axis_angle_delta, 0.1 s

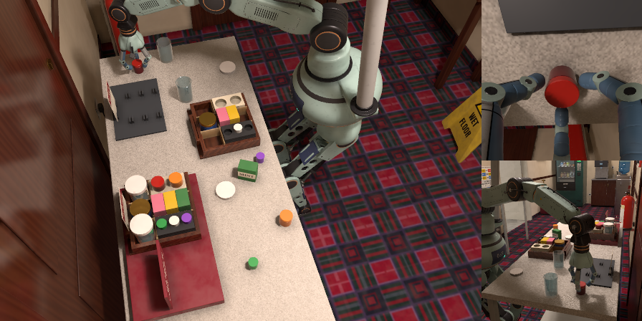R 612 -263 43, 0 0 -100, 85 -52 0, 46, tips 0 -30 147, 27 15 147, -27 16 147. Base. Camera 502 1058 1260, -12 -54 -83, -97 23 0

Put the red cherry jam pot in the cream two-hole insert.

gripper: 3.5; thumb: 0.0 0.5 0.0; index: -0.5 -0.3 -0.1; middle: 0.5 -0.3 0.0
base: 0.0 0.0 0.0
